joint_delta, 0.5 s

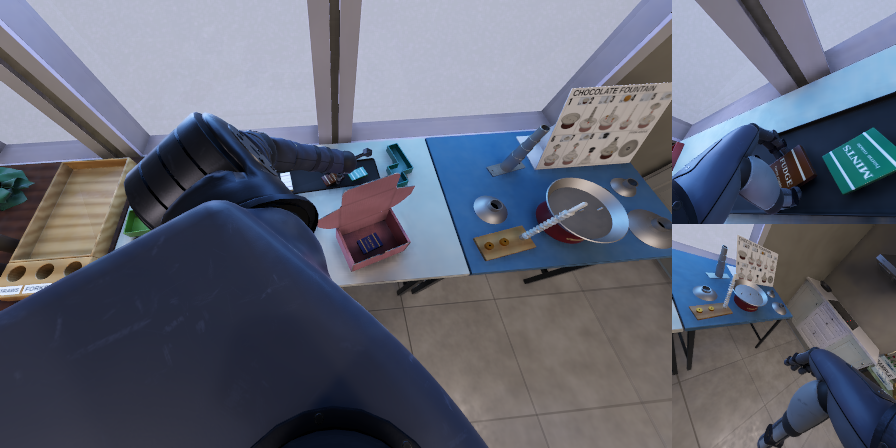R joints 10 133 -42 130 79 -10 43, 378 -440 423, 0 0 -100, 100 0 0, 96, tips 15 -12 123, 21 106 124, 4 106 125, -13 107 122, -28 104 102. L joints 20 48 -51 63 17 -64 114, 436 540 19, 0 0 -100, -11 -99 0, 45, tips 15 -15 125, 24 -75 125, 7 -75 125, -10 -41 58, -21 -40 53. Torso joints 896. Base. Head 54 64. Camera 87 49 806, 26 35 -90, 81 -59 0

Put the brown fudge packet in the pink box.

R502501498501499501501500 L401672499768514471546485t501487498i499506499m500506499r499499498l500499499 B500500500
